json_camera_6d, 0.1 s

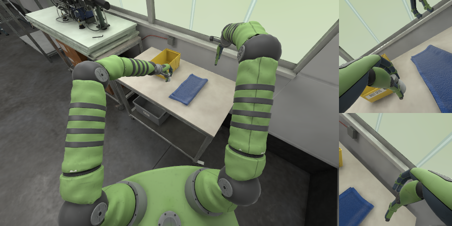R 332 -369 904, 0 57 82, 35 -77 53, 64, tips 15 1 145, 23 80 143, 6 80 144. L -12 -263 968, 14 34 93, -48 85 -23, 33, tips 15 -19 147, 23 -67 144, 6 -68 144. Camera 1520, 0 -57 -82
{"right": {"position": [0.332, -0.369, 0.904], "rotation": [-0.937, -0.285, 0.201, 0.349, -0.770, 0.533], "gripper": 0.064, "thumb": [0.015, 0.001, 0.145], "index": [0.023, 0.080, 0.143], "middle": [0.006, 0.080, 0.144]}, "left": {"position": [-0.012, -0.263, 0.968], "rotation": [0.864, 0.415, -0.284, -0.482, 0.845, -0.232], "gripper": 0.033, "thumb": [0.015, -0.019, 0.147], "index": [0.023, -0.067, 0.144], "middle": [0.006, -0.068, 0.144]}}

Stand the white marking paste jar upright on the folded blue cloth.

{"right": {"position": [0.332, -0.369, 0.904], "rotation": [-0.937, -0.285, 0.201, 0.349, -0.770, 0.533], "gripper": 0.064, "thumb": [0.015, 0.002, 0.144], "index": [0.023, 0.080, 0.143], "middle": [0.006, 0.080, 0.143]}, "left": {"position": [0.053, -0.255, 0.962], "rotation": [0.837, 0.450, -0.312, -0.522, 0.827, -0.207], "gripper": 0.019, "thumb": [0.016, -0.036, 0.148], "index": [0.021, -0.054, 0.140], "middle": [0.006, -0.060, 0.141]}}
